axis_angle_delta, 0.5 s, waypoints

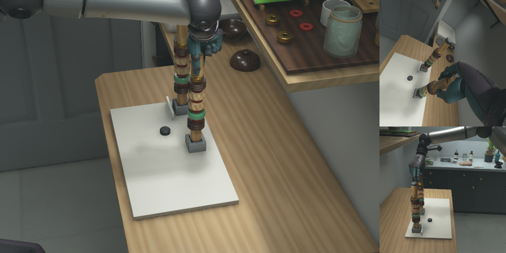R 648 147 260, 0 0 -100, -7 100 0, 20, tips 15 30 123, 24 65 125, 6 65 124, -10 40 64, -21 39 58. Base. Camera 815 -1091 1061, -12 78 -62, 99 15 1

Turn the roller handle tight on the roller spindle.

position: -0.1 0.1 0.1; rotation: 0.00 0.00 -1.00 42.1; gripper: 0.3; thumb: 0.4 3.5 -1.5; index: -0.2 -2.0 -0.7; middle: -0.1 -1.7 -0.7; ring: 0.0 0.0 -0.6; little: 0.0 0.0 -0.5
base: 0.0 0.0 0.0
